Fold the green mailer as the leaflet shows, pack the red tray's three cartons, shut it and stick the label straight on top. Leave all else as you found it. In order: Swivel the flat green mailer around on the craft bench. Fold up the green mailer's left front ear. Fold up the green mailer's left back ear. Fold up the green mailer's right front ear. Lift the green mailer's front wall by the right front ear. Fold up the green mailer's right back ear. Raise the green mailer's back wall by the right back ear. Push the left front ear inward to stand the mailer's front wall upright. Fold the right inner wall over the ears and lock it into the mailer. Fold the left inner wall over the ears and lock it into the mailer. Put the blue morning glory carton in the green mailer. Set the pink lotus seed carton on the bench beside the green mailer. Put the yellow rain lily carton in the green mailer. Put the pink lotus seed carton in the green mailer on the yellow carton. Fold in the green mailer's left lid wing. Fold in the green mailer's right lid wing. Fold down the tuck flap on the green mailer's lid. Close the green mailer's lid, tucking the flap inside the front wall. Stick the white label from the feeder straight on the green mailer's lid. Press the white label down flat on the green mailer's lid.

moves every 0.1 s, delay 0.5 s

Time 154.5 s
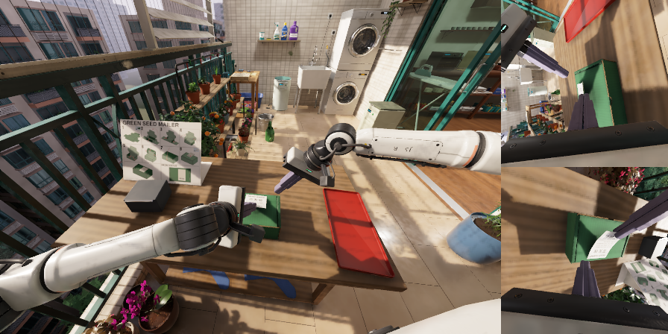C538 R521609355456587522412453510000e613538300 L502609337535565568491574434000e407575267 E482538

R497513500 L500500500500500500514
R501507500
R501506500
hold
hold
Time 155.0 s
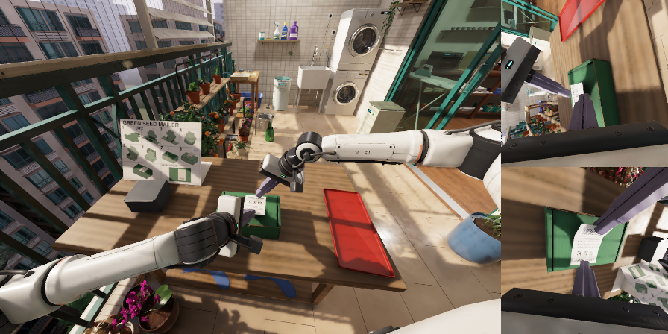C538 R506617357456587522412453510000e601540310 L501614335535565568491574434000e407578265 E482538

hold
L500500500
L498496496
L495491492
L493488490
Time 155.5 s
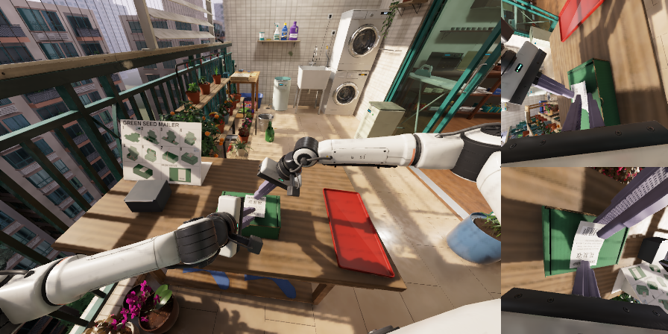C538 R505619357455587522413453510000e601542311 L501614335534565568491574434014e407578265 E482538

L494488489
L494489490
R501505500 L492488490500500500505
R501500500 L481484488e480487492
R501494498 L469480486499500500511
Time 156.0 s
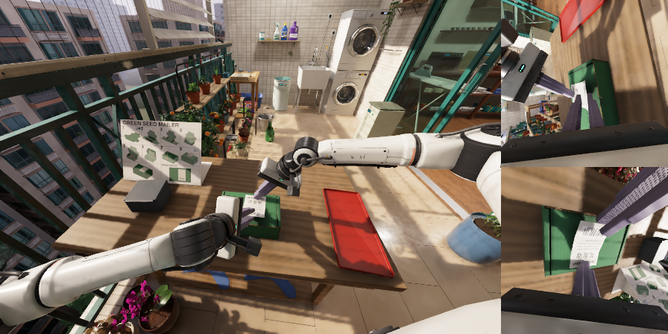C538 R505619357455587522413452510000e601542311 L500612333535565568491574434014e405577265 E482538

R499491486e504492497 L464478486
R497491474 L464477485500500500505
R497500476 L464477485
R498509485 L466479486
R499513493 L479487492
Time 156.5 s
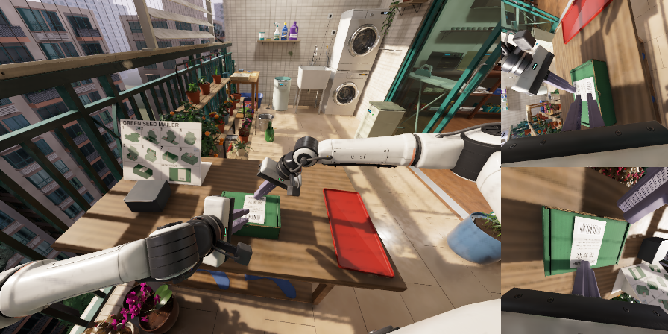C538 R505619357456587522412453510000e601541311 L494605326535564568492575434014e399573262 E482538

R500511498
hold
L500501501
R501500499
R500494497
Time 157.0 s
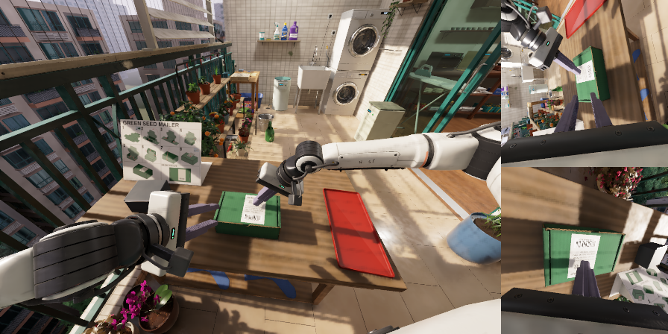C538 R504618348456587522412453510000e603540309 L475593318535565568492574434030e382563248 E482538

R499491487
R497491478
R497500479
R498509486
R500513493
